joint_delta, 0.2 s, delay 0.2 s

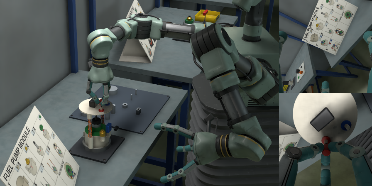R joints 97 10 -90 71 -122 114 29, 570 -22 227, 0 1 -100, -99 10 0, 9, tips 0 -11 146, 12 7 146, -11 7 146. L joints 135 26 108 117 40 133 35, 387 481 331, 82 -43 -37, -56 -72 -41, 142, tips 0 82 147, 71 -41 147, -71 -41 147. Torso joints 383. Base. Camera 575 1544 1062, -9 -89 -46, -100 9 2

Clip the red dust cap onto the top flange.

R484501498502494486507491t501511494i483491490m515493492 B500500500
